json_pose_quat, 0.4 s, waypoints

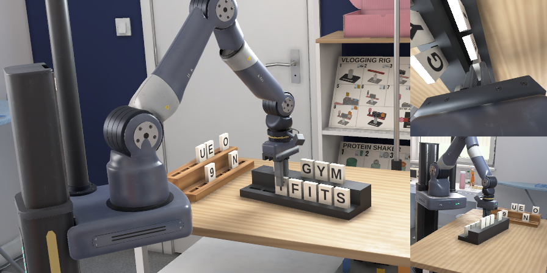R 499 117 863, 0 -1 -100, -89 -46 0, 11. Base. Camera -296 -1511 1472, 32 91 -25, 93 -35 -7
{"arm": {"position": [0.499, 0.117, 0.863], "rotation": [0.003, 0.856, -0.517, 0.001], "gripper": 0.011}, "base": [0.000, 0.000, 0.000]}

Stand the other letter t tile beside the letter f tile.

{"arm": {"position": [0.499, 0.116, 0.863], "rotation": [0.001, 0.857, -0.515, -0.003], "gripper": 0.028}}
